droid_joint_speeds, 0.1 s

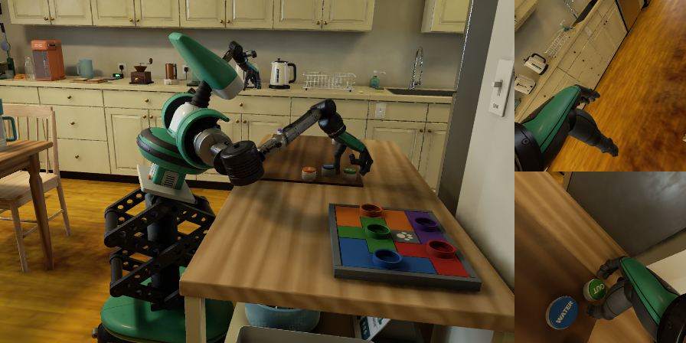R joints 124 91 -83 117 73 -81 44, 527 -414 900, 0 0 -100, 95 -31 0, 63, tips 15 8 124, 24 85 126, 6 86 125, -10 40 66, -22 39 59. L joints 112 76 -42 91 65 -109 29, 510 510 1058, 0 0 -100, -87 -49 0, 96, tips 15 12 123, 21 -106 124, 4 -106 125, -12 -107 122, -28 -104 102. Torso joints 87. Base. Camera -160 -1423 1284, 33 89 -32, 94 -34 2

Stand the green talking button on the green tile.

[-0.02, -0.04, -0.01, 0.00, -0.03, -0.05, 0.06, 0.47, 0.000, 0.054, 0.000, 0.000, -0.051, 0.000, 0.005, -0.055, 0.000, 0.000, 0.000, 0.000, 0.000, 0.000, 0.000, 0.00, 0.00, 0.00, 0.00, 0.00, 0.00, 0.00, 0.00, 0.000, 0.000, 0.000, 0.000, 0.000, 0.000, 0.000, 0.000, 0.000, 0.000, 0.000, 0.000, 0.000, 0.000, 0.000, 0.000, 0.000, 0.000, 0.00]
